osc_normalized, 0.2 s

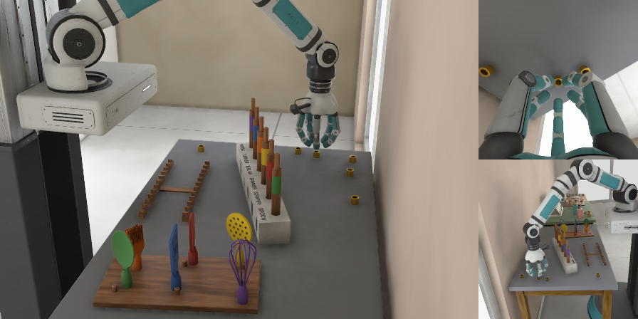R 575 368 48, 1 0 -100, -1 100 0, 33, tips 0 -25 147, 23 -8 146, 15 20 147, -15 20 147, -23 -7 146. Base. Camera 723 -1165 669, -22 89 -41, 97 24 0

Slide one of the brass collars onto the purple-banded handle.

[-0.006, 0.001, -0.013, 0.009, 0.013, 0.000, 0.58, 0.000, 0.000, 0.000, 0.000, 0.000, 0.000, 0.000, 0.000, 0.000, 0.000, 0.000, 0.000, 0.000, 0.000, 0.000, 0.000, 0.000, 0.000]
